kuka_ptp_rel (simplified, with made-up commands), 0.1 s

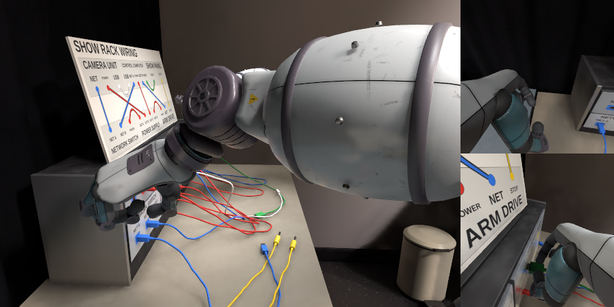R joints 122 39 -102 75 52 -91 138, 950 -383 981, 40 -4 -92, -3 -100 3, 5, tips 23 39 133, 28 74 137, 9 56 78. L joints 124 60 -97 95 67 -49 80, 885 319 1041, 20 -43 -88, -91 -42 0, 21, tips 24 -29 133, 25 -87 135, 8 -54 93. Torso joints 422. Base. Camera 690 763 1275, 9 -96 -26, -100 -9 -1

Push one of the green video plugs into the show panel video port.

R: PTP_REL {A1 -0.07, A2 -0.15, A3 0.06, A4 -0.44, A5 -0.01, A6 0.18, A7 -0.23}
R: GRIP(0.0)
R: SET_thumb({thumb_x 0.7, thumb_y 2.9, thumb_z -2.0})
R: SET_index({index_x 1.0, index_y -1.7, index_z -1.9})
